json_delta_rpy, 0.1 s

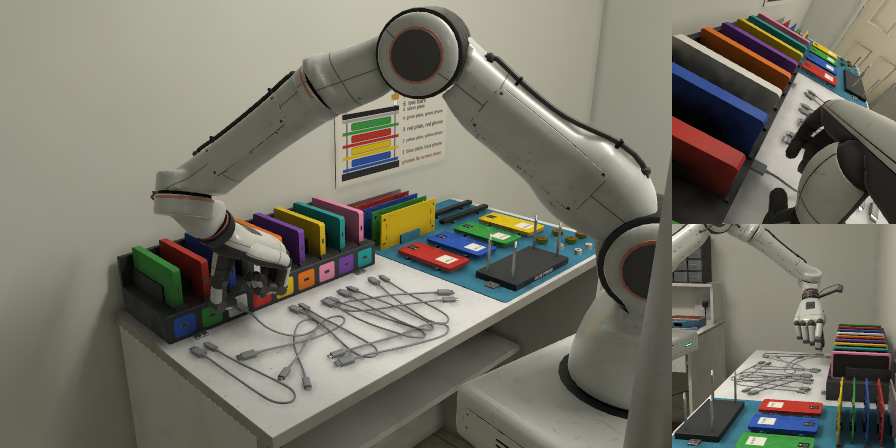R 643 259 51, 16 1 -99, 14 -99 1, 28, tips 23 32 155, 23 101 156, 9 62 104, -14 57 90, -31 55 82. Base. Camera -316 684 572, 79 -51 -34, -55 -84 -2

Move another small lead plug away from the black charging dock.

{"arm": {"position": {"x": -12.3, "y": 12.1, "z": 3.5}, "rotation": {"roll": -1.3, "pitch": 0.6, "yaw": -1.0}}}
